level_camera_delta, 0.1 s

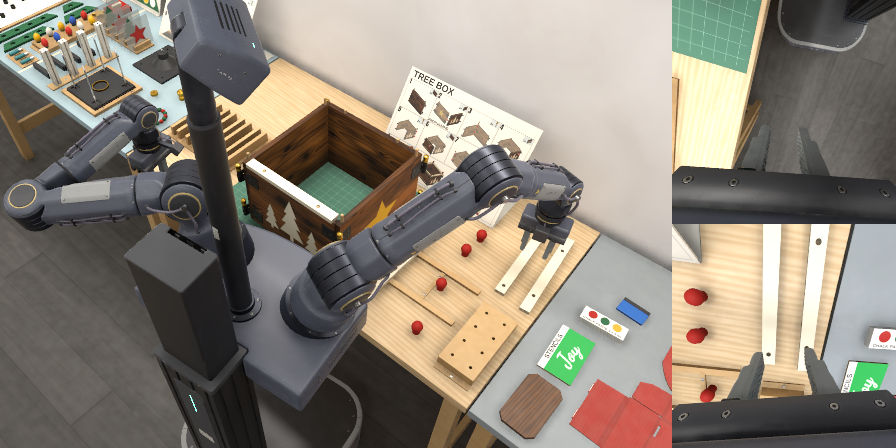R 498 1180 915, 0 100 0, 87 0 -49, 46. L -451 1149 1113, 0 100 0, -49 0 -87, 30. Base. Camera 1313, 1 77 64, 100 -1 0

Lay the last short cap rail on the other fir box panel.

R543530494500512500501 L500500500 B500500500
